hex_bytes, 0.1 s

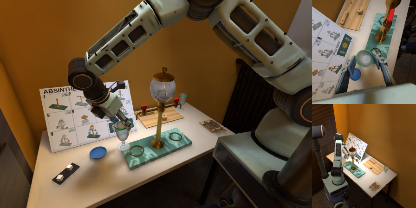R -122 357 494, 24 87 44, 87 0 -48, 57. Base. Camera 535, 3 46 89, 100 -6 0

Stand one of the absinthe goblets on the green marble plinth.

82D88B820800800800A6F800800800
